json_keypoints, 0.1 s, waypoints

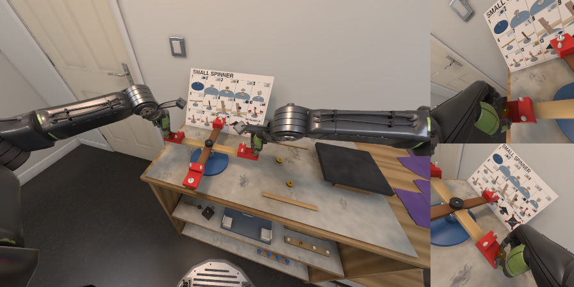R 476 -117 133, 1 1 -100, 100 7 1, 7, tips 16 32 123, 16 63 125, 7 45 62, -10 43 56, -22 42 51. L 561 228 133, 0 -1 -100, -98 -19 0, 19, tips 15 -23 124, 15 -71 125, 6 -44 74, -10 -40 66, -21 -39 59. Base. Head 3 44. Camera 106 6 511, 72 4 -69, 5 -100 0
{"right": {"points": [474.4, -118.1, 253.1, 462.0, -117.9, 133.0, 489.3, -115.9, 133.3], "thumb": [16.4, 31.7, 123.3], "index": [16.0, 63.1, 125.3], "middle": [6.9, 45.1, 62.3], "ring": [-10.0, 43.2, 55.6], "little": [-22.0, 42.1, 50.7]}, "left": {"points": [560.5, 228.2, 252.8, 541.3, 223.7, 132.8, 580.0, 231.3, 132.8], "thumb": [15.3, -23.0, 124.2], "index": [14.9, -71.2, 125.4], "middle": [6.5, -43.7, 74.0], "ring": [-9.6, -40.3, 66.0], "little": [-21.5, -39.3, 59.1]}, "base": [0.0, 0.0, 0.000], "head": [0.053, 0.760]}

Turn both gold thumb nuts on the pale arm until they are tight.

{"right": {"points": [475.2, -117.9, 253.2, 465.8, -117.8, 133.2, 485.7, -116.4, 133.3], "thumb": [15.4, 42.8, 119.6], "index": [17.6, 49.0, 120.9], "ring": [-10.1, 43.6, 55.4], "little": [-21.3, 41.2, 51.3]}, "left": {"points": [561.2, 227.8, 252.4, 542.0, 223.5, 132.4, 580.7, 231.1, 132.4], "thumb": [15.4, -22.3, 124.2], "index": [14.7, -71.0, 125.3], "middle": [6.4, -43.8, 74.2], "ring": [-9.6, -40.4, 66.1], "little": [-21.3, -39.3, 59.1]}, "base": [0.0, -0.1, -0.001], "head": [0.066, 0.760]}
